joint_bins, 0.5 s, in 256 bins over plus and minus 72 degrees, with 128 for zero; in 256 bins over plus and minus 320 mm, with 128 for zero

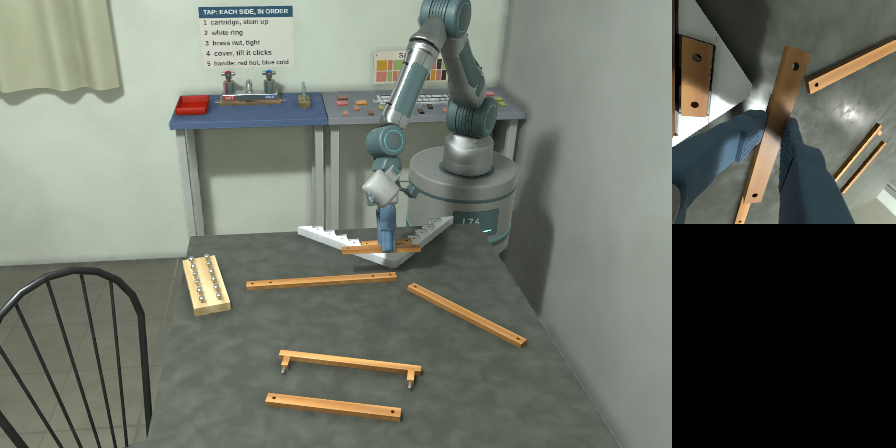R joints 42 31 106 37 26 17, 536 -362 829, 43 -4 -90, 90 1 43, 21. Torso joints 51. Base. Camera 1830 -664 1584, -88 12 -46, 14 99 0

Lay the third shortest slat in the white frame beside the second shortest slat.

143 114 162 184 124 55 0 128 128 128 128
